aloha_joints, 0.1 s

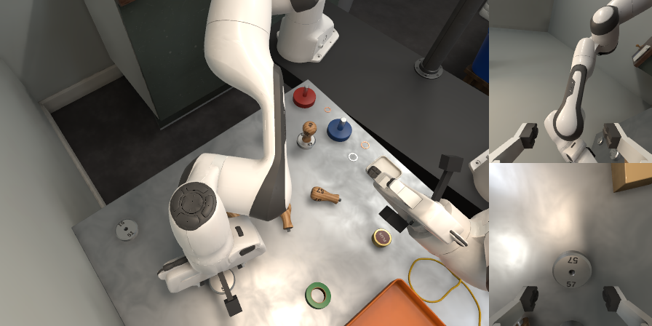R joints 14 60 21 63 -14 54 -37, 757 18 48, 4 15 -99, 93 -36 -2, 76. L joints -1 8 2 153 112 109 -37, 471 143 255, 20 -88 44, -45 -48 -75, 76. Camera 823 163 796, -33 -34 -88, -71 70 0
[-0.010, 0.140, 0.032, 2.663, 1.955, 1.911, -0.647, 0.95, 0.246, 1.048, 0.375, 1.100, -0.250, 0.935, -0.640, 0.94]

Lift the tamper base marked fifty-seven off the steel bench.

[-0.010, 0.141, 0.032, 2.662, 1.954, 1.912, -0.648, 0.95, 0.256, 1.087, 0.373, 1.062, -0.256, 0.916, -0.659, 0.94]
